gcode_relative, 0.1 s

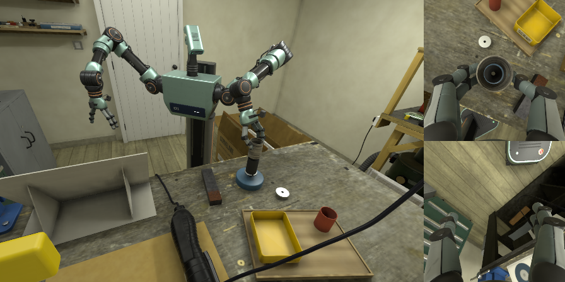R 411 -362 146, 0 0 -100, 0 100 0, 126, tips 0 -75 146, 12 74 147, -12 74 147. L 409 436 212, 25 44 -86, 87 -49 0, 48, tips 0 33 145, 12 -31 146, -12 -31 146. Base. Camera 1131 444 636, -82 -23 -52, -30 95 6

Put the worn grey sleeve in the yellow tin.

T1 G91 G1 X-0.1 Y-0.3 Z-0.1
T2 G91 G1 X3.7 Y1.6 Z5.5 A-0.3 B0.4 C-1.5 S32.6
